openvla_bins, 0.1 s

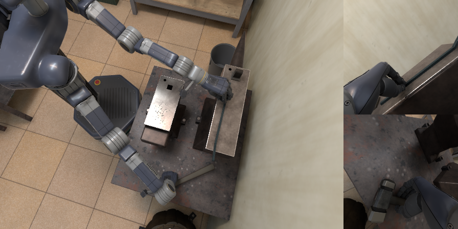R -12 368 1039, 19 63 76, -8 -76 65, 22, tips 11 25 125, 21 59 124, 4 65 125, -12 69 122, -27 61 109. L 229 -62 866, 50 48 72, -77 -15 63, 0, tips 14 -42 124, 21 -50 125, 4 -53 125, -13 -48 122, -28 -49 109. Camera 1646, 0 -32 -95

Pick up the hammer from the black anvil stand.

126 126 129 131 129 140 17 128 128 128 128 129 129 128 128 128 128 128 128 128 128 128 128 128 128 128 128 128 0 128 128 128 128 128 128 128 128 128 128 128 128 128 128 128
